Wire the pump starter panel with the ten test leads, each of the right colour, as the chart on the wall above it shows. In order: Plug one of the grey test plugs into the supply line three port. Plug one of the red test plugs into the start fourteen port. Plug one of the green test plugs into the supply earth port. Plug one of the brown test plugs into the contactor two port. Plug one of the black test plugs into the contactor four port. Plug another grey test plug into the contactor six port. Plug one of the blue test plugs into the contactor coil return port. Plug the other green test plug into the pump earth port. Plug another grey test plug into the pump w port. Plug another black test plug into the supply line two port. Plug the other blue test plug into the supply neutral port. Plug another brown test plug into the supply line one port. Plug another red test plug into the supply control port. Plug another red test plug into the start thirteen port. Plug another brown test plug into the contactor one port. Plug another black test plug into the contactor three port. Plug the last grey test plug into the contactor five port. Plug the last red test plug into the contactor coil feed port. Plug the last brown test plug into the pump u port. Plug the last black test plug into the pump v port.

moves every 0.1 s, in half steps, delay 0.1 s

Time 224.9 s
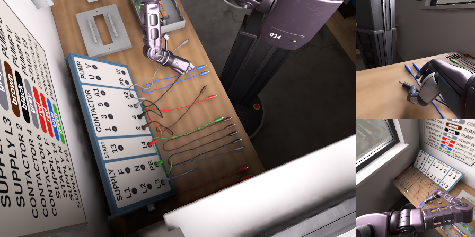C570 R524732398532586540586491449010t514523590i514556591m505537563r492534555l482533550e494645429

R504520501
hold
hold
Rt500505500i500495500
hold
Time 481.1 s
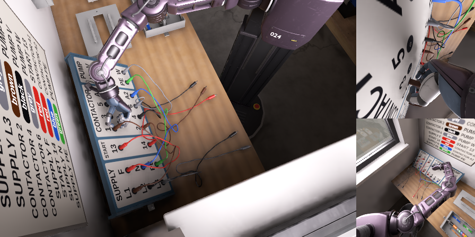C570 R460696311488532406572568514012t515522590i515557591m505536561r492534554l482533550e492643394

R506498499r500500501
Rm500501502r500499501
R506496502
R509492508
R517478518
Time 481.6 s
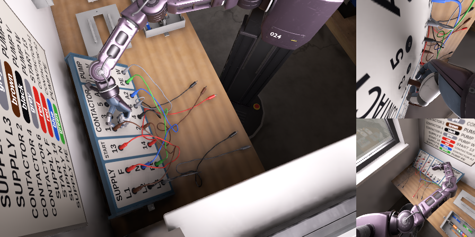C570 R460696311488532406572568514011t515523590i515556591m505537563r492534555l482533550e492642395

R533454529m500500499
R556440539
R580448546
R596472544503502495500
R603500537511512483500
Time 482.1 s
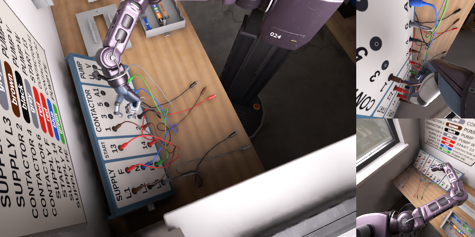C570 R470686319488532406572568514011t515523590i515556591m505537563r492533555l482533550e490637412

R603522530519522472500
R597536521523528465500
R589540514528532461500
R585542509529532459500
R584542503530532458500
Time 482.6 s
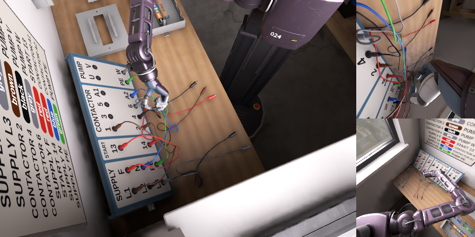C570 R495693326479552417589546506011t515523590i515556591m505537563r492533555l482533550e492637421

R579540500529532459500
R577538496531532460500
R575536495534532460500
R573534491534532460500e494496448
R572532490534532460500
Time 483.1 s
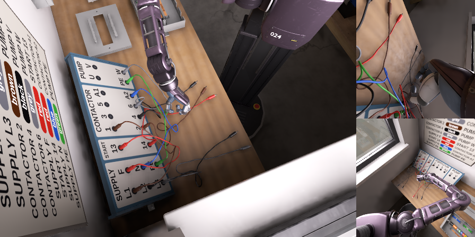C570 R513703326481576438598517490011t515523590i515556591m505537563r492533555l482533550e491638414

R571528487535532461500
R572526485535532461500
R570524484537532462500
R570522481537532462500
R568520480538532465500
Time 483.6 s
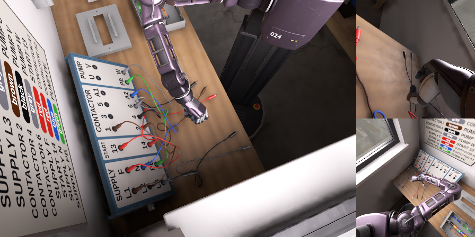C570 R532711324499596471591489461011t515523590i515556591m505537563r492533555l482533550e491638395

R566518479538532465500
R565514478538532465500
R565512478539532466500
R563512477538534468500
R561512476538534468500
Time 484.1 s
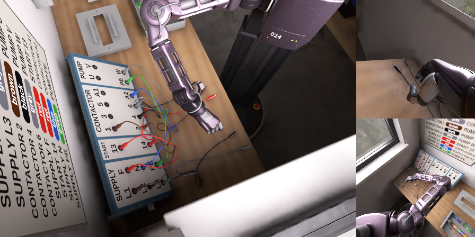C570 R547715320521598498574482435011t515523590i515556591m505537563r492533555l482533550e494640383

R557516475536534471500
R550524478534530474500
R540528483525524480500
R523518491514512490500
R508506498
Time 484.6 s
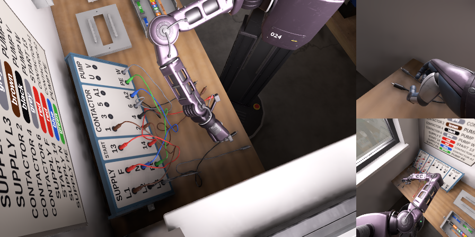C570 R562721314547587518549491413011t515523590i515556591m505537563r492533555l482533550e500647371

R503498502500500500500
hold
R503500502
R518522505
R538546511500498500500
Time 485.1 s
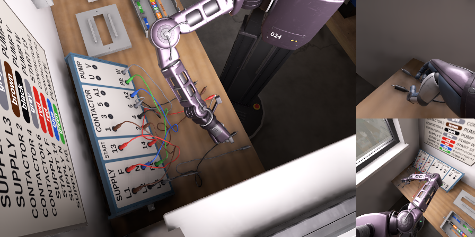C570 R562721315547586518549491413011t515523590i515556591m505537563r492533555l482533550e501648370

R546560514500496500500
R540560512
R525550509
R513540506
R505522503
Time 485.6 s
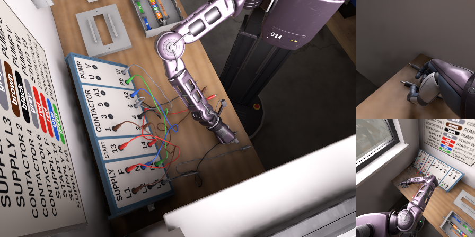C570 R570734317547586519550492414011t515523590i515556591m505537563r492533555l482533550e505657368

R503510502
hold
Rt500503500i500497500
Rt500505500i501495500
hold
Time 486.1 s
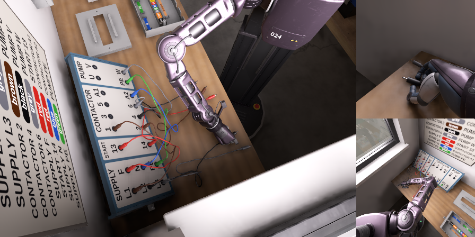C570 R571737317547586519550491414010t515523590i515555591m505537562r492533555l482533550e506660368

Ri501495500
Ri500495500
Rt499499500i499500500
Rt500506497i501492496m500500499r500500499l500500499
Rt502517491i504483489m500500497r500500498l500500498
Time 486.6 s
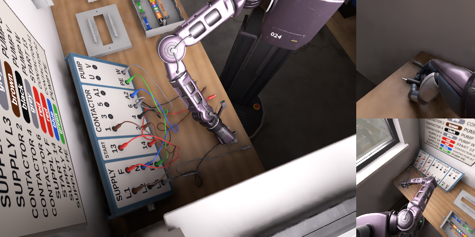C570 R571737317547586519550491414004t514527590i515550592m505537562r492533555l482533550e506660368

Rt504524484i506477482r500500497
Ri505479483m500500497l501500498
Rt502519488i504482487m500500497r500500498l501500498
Rt501515492i503486491r500500498
Rt501511495i502488494m500500497r500500498l500500498
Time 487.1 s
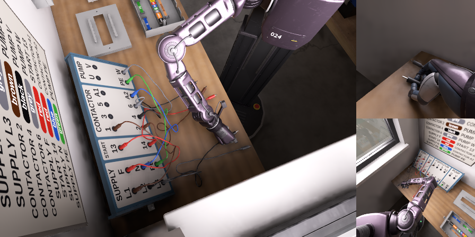C570 R571737317547586519550491414001t515529590i515548591m505537558r492533552l483533547e506660368

Rt501511494r500500498l500500498
Ri502488493m500500498r500500498
Rm500500498r500500498l500500498
hold
hold
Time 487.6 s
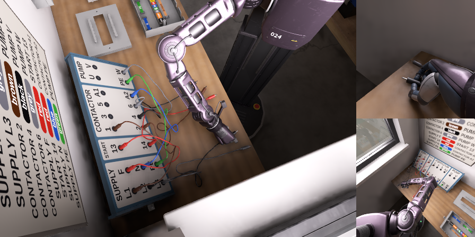C570 R571737317547586519550491414001t515529590i515548592m505537555r492533549l482533545e506660368

Rm500501499r499501499l500501499
R500484500
R494456501
R487430501498490506500
R480418501496472517500t502513493i503487492r500501499l500501500
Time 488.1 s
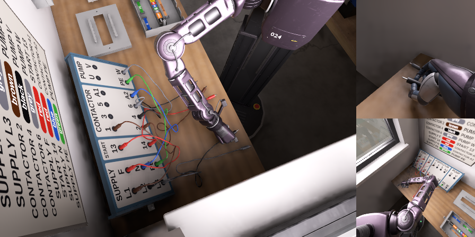C570 R570732317547586519551491414002t515529590i515548592m505538553r491534548l482534543e505657368

R471420500493456524500t502515491i503485490
R466428501493448529500t502517489i504483488
R462436503493446529500t503520488i505481486r500501500
R461442505493444529500t503522486i505479484e504448493
R458448506491442528500t504524483i506478481r500501500e502464501
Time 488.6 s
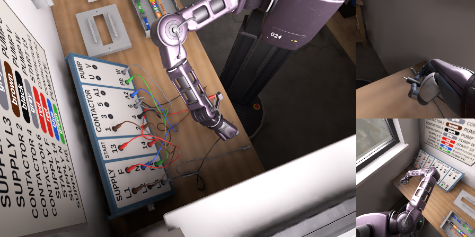C570 R561714318519595526580500440002t515529590i515548592m505538553r492535547l482535543e504635363

R455452506491442525500e502472501
R454456508490442522500
R452454507491442521500
R451460509491442518500
R448460509489440517500
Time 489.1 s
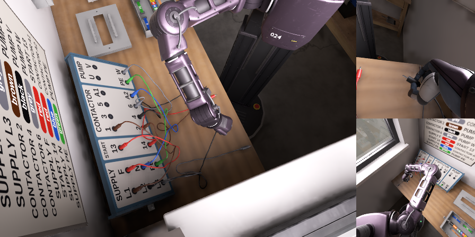C570 R548703319488597519598515484001t516529590i515548592m505538553r492536547l482535543e504626364

R445460511487440513500
R443460513485440509500
R439462512482442505500
R435464515481442504500
R430464516477444502500t502521485i505479483e479480551
